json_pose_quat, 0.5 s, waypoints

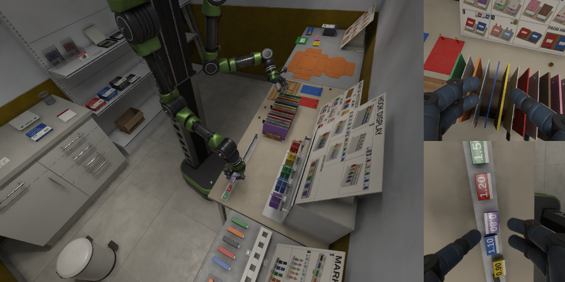R 491 -220 64, -18 -4 -98, -96 -19 19, 31, tips 0 -25 145, 12 24 147, -12 24 147. L 430 399 215, 60 22 -77, 34 -94 0, 36, tips 0 27 145, 12 -26 147, -12 -26 147. Base. Camera 825 -608 996, -49 41 -77, 74 66 -12
{"right": {"position": [0.491, -0.220, 0.064], "rotation": [0.075, 0.768, -0.633, -0.058], "gripper": 0.031, "thumb": [0.000, -0.025, 0.145], "index": [0.012, 0.024, 0.147], "middle": [-0.012, 0.024, 0.147]}, "left": {"position": [0.430, 0.399, 0.215], "rotation": [0.059, -0.926, -0.160, -0.337], "gripper": 0.036, "thumb": [0.000, 0.027, 0.145], "index": [0.012, -0.026, 0.147], "middle": [-0.012, -0.026, 0.147]}, "base": [0.000, 0.000, 0.000]}

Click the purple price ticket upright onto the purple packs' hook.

{"right": {"position": [0.487, -0.220, 0.058], "rotation": [0.066, 0.759, -0.645, -0.059], "gripper": 0.027, "thumb": [0.000, -0.021, 0.145], "index": [0.012, 0.020, 0.147], "middle": [-0.012, 0.020, 0.147]}}
